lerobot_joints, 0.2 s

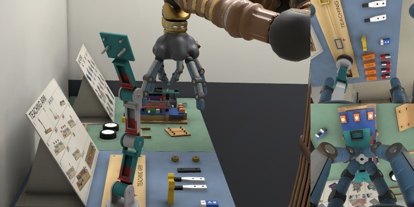R joints -45 97 103 133 -86 -76 -128, 490 -348 177, 1 0 -100, 76 65 1, 18, tips 0 -19 178, 18 -2 178, -1 19 178, -19 0 179. L joints 75 88 -81 135 95 -98 99, 480 333 287, 0 0 -100, -78 -63 0, 195, tips 0 110 179, 110 0 179, 0 -110 179, -110 0 179. Torso joints 390. Base. Camera 506 1751 652, 2 -96 -27, -100 -2 2
{"right_j1.pos": -45.1, "right_j2.pos": 97.3, "right_j3.pos": 102.9, "right_j4.pos": 132.8, "right_j5.pos": -86.0, "right_j6.pos": -75.8, "right_j7.pos": -128.0, "right_grip.pos": 9, "right_thumb_x.pos": 0.0, "right_thumb_y.pos": -18.8, "right_thumb_z.pos": 178.3, "right_index_x.pos": 18.0, "right_index_y.pos": -1.5, "right_index_z.pos": 177.7, "right_middle_x.pos": -1.2, "right_middle_y.pos": 18.5, "right_middle_z.pos": 177.8, "right_ring_x.pos": -19.0, "right_ring_y.pos": -0.2, "right_ring_z.pos": 179.1, "left_j1.pos": 75.3, "left_j2.pos": 88.5, "left_j3.pos": -80.6, "left_j4.pos": 134.9, "left_j5.pos": 95.4, "left_j6.pos": -97.5, "left_j7.pos": 98.6, "left_grip.pos": 100, "left_thumb_x.pos": 0.0, "left_thumb_y.pos": 109.8, "left_thumb_z.pos": 178.8, "left_index_x.pos": 109.8, "left_index_y.pos": 0.0, "left_index_z.pos": 178.8, "left_middle_x.pos": 0.0, "left_middle_y.pos": -109.8, "left_middle_z.pos": 178.8, "left_ring_x.pos": -109.8, "left_ring_y.pos": 0.0, "left_ring_z.pos": 178.8, "t1.pos": 390.0, "forward.pos": 0.0, "left.pos": 0.0, "turn_left.pos": 0.0}

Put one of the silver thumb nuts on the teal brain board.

{"right_j1.pos": -44.0, "right_j2.pos": 96.4, "right_j3.pos": 103.3, "right_j4.pos": 131.6, "right_j5.pos": -85.4, "right_j6.pos": -76.0, "right_j7.pos": -134.6, "right_grip.pos": 2, "right_thumb_x.pos": 0.0, "right_thumb_y.pos": -7.3, "right_thumb_z.pos": 172.5, "right_index_x.pos": 2.7, "right_index_y.pos": 1.4, "right_index_z.pos": 169.7, "right_middle_x.pos": 0.1, "right_middle_y.pos": 4.4, "right_middle_z.pos": 169.9, "right_ring_x.pos": -0.9, "right_ring_y.pos": -3.1, "right_ring_z.pos": 168.1, "left_j1.pos": 75.4, "left_j2.pos": 88.5, "left_j3.pos": -80.6, "left_j4.pos": 134.9, "left_j5.pos": 95.4, "left_j6.pos": -97.5, "left_j7.pos": 98.6, "left_grip.pos": 100, "left_thumb_x.pos": 0.0, "left_thumb_y.pos": 109.8, "left_thumb_z.pos": 178.8, "left_index_x.pos": 109.9, "left_index_y.pos": 0.0, "left_index_z.pos": 178.8, "left_middle_x.pos": 0.0, "left_middle_y.pos": -109.9, "left_middle_z.pos": 178.8, "left_ring_x.pos": -109.8, "left_ring_y.pos": 0.0, "left_ring_z.pos": 178.8, "t1.pos": 389.7, "forward.pos": 0.1, "left.pos": -0.1, "turn_left.pos": 0.0}
